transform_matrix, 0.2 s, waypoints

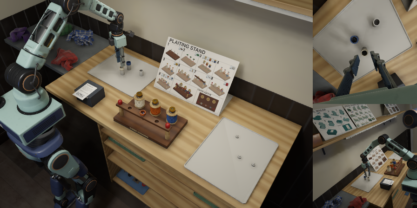R 604 19 105, 0 0 -100, -36 -93 0, 41. Base. Camera -352 -980 1103, 56 43 -71, 60 -80 -1
matrix: 0.931 -0.365 0.000 0.604 -0.365 -0.931 -0.002 0.019 0.001 0.002 -1.000 0.105; gripper: 0.041
base: 0.000 0.000 0.000

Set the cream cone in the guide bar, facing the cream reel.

matrix: 0.931 -0.364 0.001 0.607 -0.364 -0.931 -0.002 0.018 0.001 0.001 -1.000 0.091
